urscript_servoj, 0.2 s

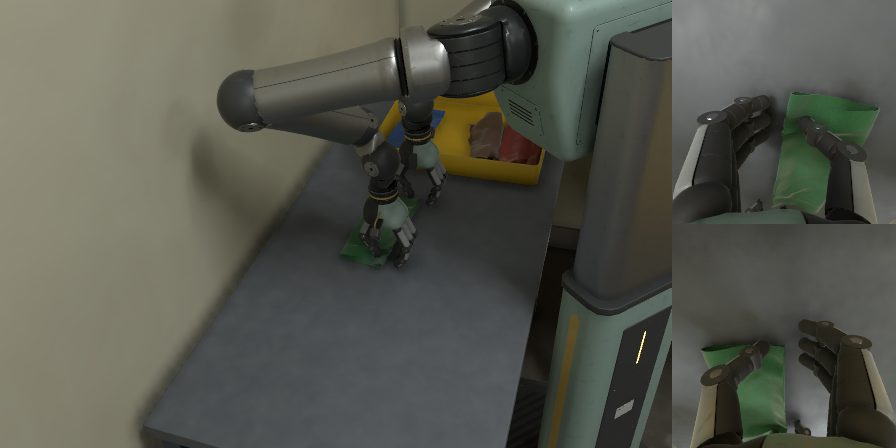R joints 81 -10 -117 79 -65 -3 -42, 415 92 26, -3 -3 -100, -74 -67 4, 33, tips 0 -26 145, 23 25 146, 0 24 147, -23 25 146. L joints 76 60 -124 129 -54 -31 12, 274 266 21, -3 -3 -100, 75 66 -4, 32, tips 0 26 145, 23 -25 147, 0 -24 147, -23 -24 146. Torso joints 820. Base. Camera -732 843 998, 72 -33 -61, -47 -88 -7
servoj([1.4074, -0.1687, -2.0430, 1.3734, -1.1363, -0.0458, -0.7354]) # right
rq_move(189) # right
set_thumb([0.000, -0.026, 0.145]) # right
set_index([0.023, 0.025, 0.146]) # right
set_middle([0.000, 0.024, 0.147]) # right
set_ring([-0.023, 0.025, 0.146]) # right
servoj([1.3281, 1.0536, -2.1653, 2.2601, -0.9457, -0.5438, 0.2038]) # left
rq_move(190) # left
set_thumb([0.000, 0.026, 0.145]) # left
set_index([0.023, -0.025, 0.147]) # left
set_middle([0.000, -0.024, 0.147]) # left
set_ring([-0.023, -0.024, 0.146]) # left
set_torso([0.820])
set_base([0.000, 0.000, 0.0000])

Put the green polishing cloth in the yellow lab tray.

servoj([1.4163, -0.2035, -2.0265, 1.3512, -1.1569, -0.0292, -0.7229]) # right
set_index([0.023, 0.025, 0.147]) # right
set_middle([0.000, 0.025, 0.146]) # right
servoj([1.3252, 1.0555, -2.1666, 2.2544, -0.9416, -0.5373, 0.1976]) # left
rq_move(186) # left
set_thumb([0.000, 0.027, 0.146]) # left
set_index([0.023, -0.024, 0.147]) # left
set_middle([0.000, -0.025, 0.146]) # left
set_base([0.000, 0.000, -0.0005])
